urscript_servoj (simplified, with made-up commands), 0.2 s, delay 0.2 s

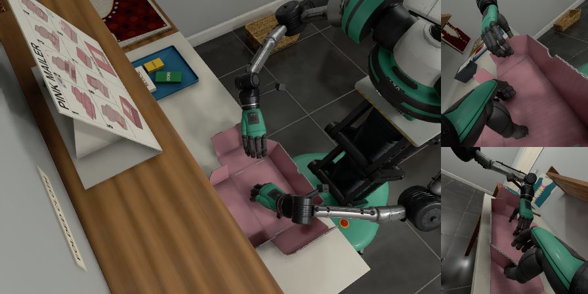R joints 23 54 -32 107 92 -52 -41, 439 -140 861, 0 29 -96, 45 86 26, 46, tips 15 16 124, 21 76 125, 4 76 125, -12 77 122, -27 79 109. L joints 43 17 -38 77 65 -77 -57, 511 28 817, 2 0 -100, -6 100 0, 74, tips 15 -2 125, 21 -91 125, 4 -89 124, -12 -91 121, -27 -89 109. Torso joints 275. Base. Camera 876 307 1884, -27 -43 -86, -86 52 1
right: servoj([0.4075, 0.9414, -0.5612, 1.8723, 1.6106, -0.9102, -0.7139])
right: rq_move(134)
right: set_thumb([0.015, 0.016, 0.124])
right: set_index([0.021, 0.076, 0.125])
right: set_middle([0.004, 0.076, 0.125])
right: set_ring([-0.012, 0.077, 0.122])
right: set_little([-0.027, 0.079, 0.109])
left: servoj([0.7496, 0.2968, -0.6687, 1.3437, 1.1266, -1.3447, -0.9869])
left: rq_move(60)
left: set_thumb([0.015, -0.002, 0.125])
left: set_index([0.021, -0.091, 0.125])
left: set_middle([0.004, -0.089, 0.124])
left: set_ring([-0.012, -0.091, 0.121])
left: set_little([-0.027, -0.089, 0.109])
set_torso([0.275])
set_base([0.000, 0.000, 0.0000])

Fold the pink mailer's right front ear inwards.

right: servoj([0.6178, 0.7759, -0.6809, 1.7719, 1.6105, -1.1668, -0.8125])
right: rq_move(141)
right: set_thumb([0.015, 0.018, 0.124])
right: set_ring([-0.012, 0.076, 0.122])
left: servoj([0.7413, 0.2939, -0.6671, 1.3198, 1.1332, -1.3327, -1.0097])
left: rq_move(63)
left: set_thumb([0.014, -0.005, 0.125])
left: set_middle([0.003, -0.094, 0.126])
left: set_little([-0.028, -0.093, 0.108])
set_base([0.000, 0.000, 0.0001])
